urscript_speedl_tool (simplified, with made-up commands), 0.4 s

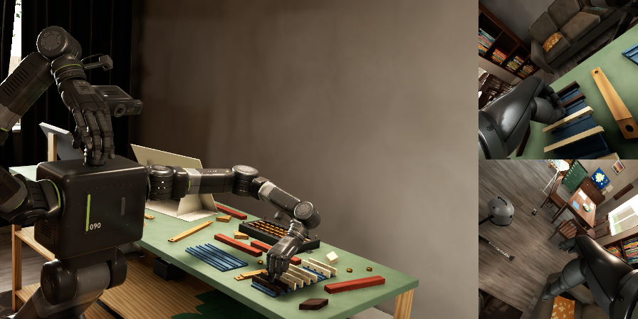R -284 210 1088, 0 100 0, 73 0 -68, 96, tips 15 -12 123, 21 106 124, 4 106 125, -13 107 122, -28 104 102. L 160 676 1596, -5 100 -5, 71 7 70, 0, tips 15 -36 124, 16 -55 125, 6 -44 72, -10 -41 64, -21 -39 58. Base. Camera 1572, 1 19 98, 100 -7 0

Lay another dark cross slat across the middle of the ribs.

right: speedl(in_tool([0.000, 0.000, 0.000, 0.00, 0.00, 0.00]), a=5)
right: rq_move(0)
right: set_thumb([0.000, 0.000, 0.000])
right: set_index([0.000, 0.000, 0.000])
right: set_middle([0.000, 0.000, 0.000])
right: set_ring([0.000, 0.000, 0.000])
right: set_little([0.000, 0.000, 0.000])
left: speedl(in_tool([0.000, -0.002, -0.023, 0.00, 0.00, 0.00]), a=5)
left: rq_move(255)
left: set_thumb([0.000, 0.000, 0.000])
left: set_index([0.000, 0.000, 0.000])
left: set_middle([0.000, 0.000, 0.000])
left: set_ring([0.000, 0.000, 0.000])
left: set_little([0.000, 0.000, 0.000])
set_base([0.000, 0.000, 0.000])
